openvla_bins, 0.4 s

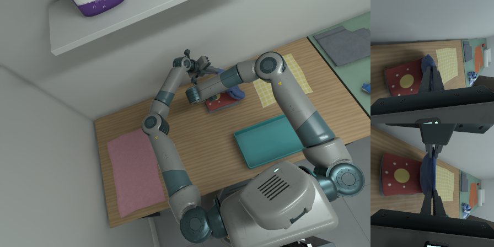R 215 -186 1138, 67 -22 71, 60 -40 -69, 6. L 176 -299 1191, 74 -4 67, 57 -47 -67, 7. Base. Camera 1207, -20 -36 -91

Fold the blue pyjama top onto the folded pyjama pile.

111 147 154 127 133 127 13 110 146 154 126 132 127 13 128 128 128
